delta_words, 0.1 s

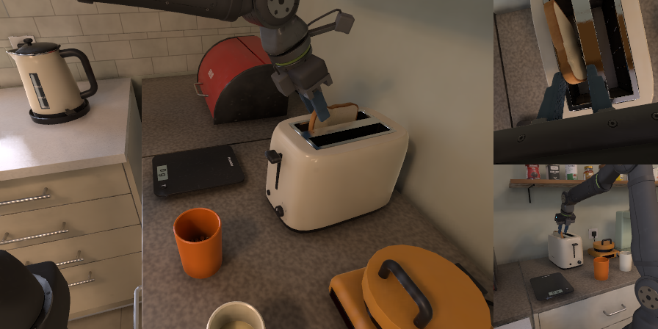R 137 247 513, 48 86 19, 37 0 -93, 30. Camera 471, 0 59 80, 100 -1 0

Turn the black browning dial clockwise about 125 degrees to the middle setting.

R left 35 up 9 near 18 tipright 2 open 7
